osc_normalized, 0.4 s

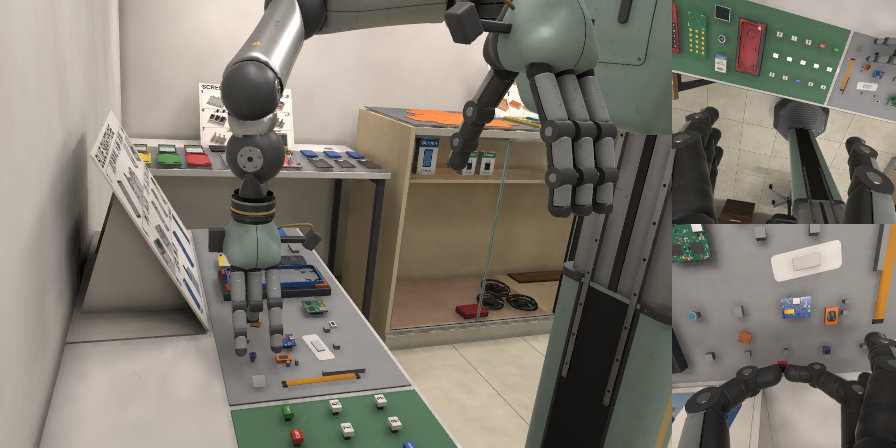R 529 -133 905, 0 0 -100, 15 99 0, 2, tips 0 -11 129, 23 86 141, 0 8 131, -23 87 142. L 409 198 1190, 0 0 -100, 0 -100 0, 126, tips 0 76 145, 23 -74 147, 0 -74 147, -23 -74 147. Base. Camera 769 556 1282, -45 -84 -30, -89 44 9

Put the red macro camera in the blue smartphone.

[-0.177, -0.419, 0.018, 0.005, -0.026, 0.002, 1.00, 0.000, 0.000, 0.000, 0.000, -0.016, 0.008, 0.000, 0.000, 0.000, 0.000, 0.000, 0.000, 0.000, 0.001, 0.000, 0.000, 0.000, 0.000, -1.00, 0.000, 0.000, 0.000, 0.000, 0.000, 0.000, 0.000, 0.000, 0.000, 0.000, 0.000, 0.000, 0.000, 0.000, 0.000]
